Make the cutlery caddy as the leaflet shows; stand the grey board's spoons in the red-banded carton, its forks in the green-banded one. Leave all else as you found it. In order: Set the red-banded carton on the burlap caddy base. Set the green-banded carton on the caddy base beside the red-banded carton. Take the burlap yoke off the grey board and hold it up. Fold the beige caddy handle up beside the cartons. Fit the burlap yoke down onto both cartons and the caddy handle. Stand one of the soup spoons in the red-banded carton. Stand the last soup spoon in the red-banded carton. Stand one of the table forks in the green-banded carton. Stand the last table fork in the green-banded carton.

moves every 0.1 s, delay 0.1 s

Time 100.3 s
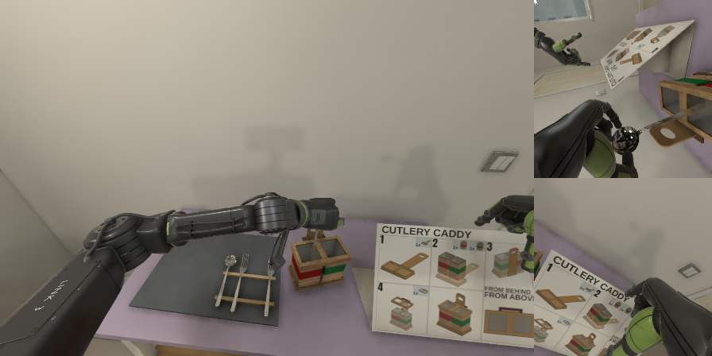C530 R619577314500600500521499598068t515490624i515602625m506543574r490541566l479540559e632562223 L536594349521552583403501524025t517481608i517428608m506455562r490457556l478458551e428576308

L498540496
L498533496
L499525497
L499516498
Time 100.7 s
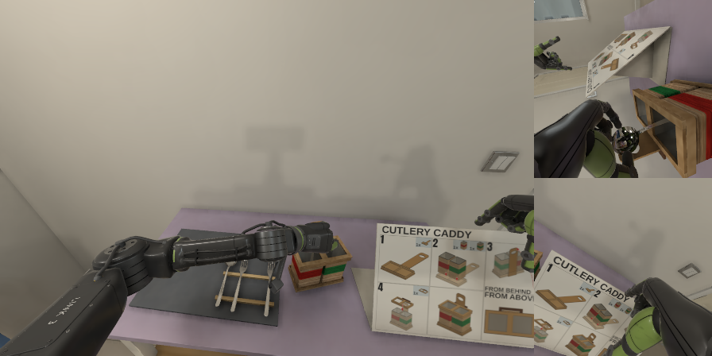C530 R619577314500600501521499598068t515490624i515602625m506543574r490541566l479540559e632562223 L535612348521552583403500524025t517481608i517428608m506455562r490457556l478458551e428588305

L499510498
L499504498
L499500499
hold
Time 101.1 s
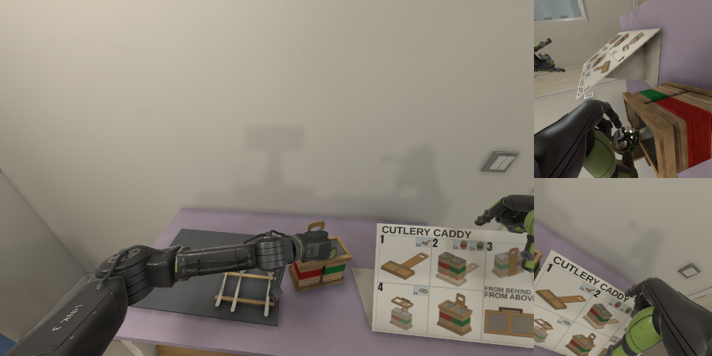C530 R619577314500600501521499598068t515490624i515602625m506543574r490541566l479540559e632562223 L535618348521552583403500524025t517481608i517428608m506455562r490457556l478458551e428592303

hold
Lt500495499i500506498
Lt501500500i500501500
Lt498502500i500498500
Lt499505502i500495500
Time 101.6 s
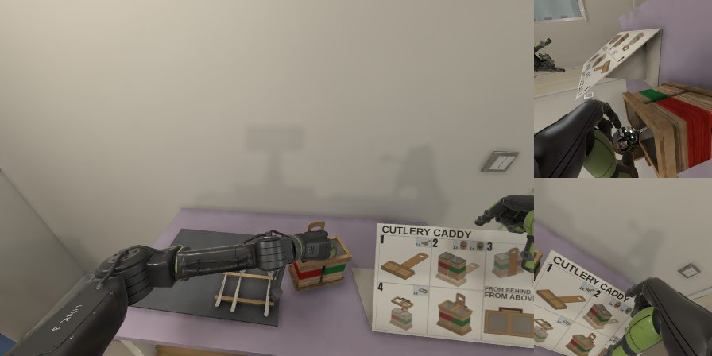C530 R619577314500600501521499598068t515490624i515602625m506543574r490541566l479540559e632562223 L535618348521552583403500524025t518482608i517428608m506455562r490457556l478458551e428592303

Lt499505502i499492501m500501503r500501502l500501501
Lt500502501i499495501m500501506r500503503l500500503
Lt500500499r500502506l500501503
Lm500500506r500501504l501503504
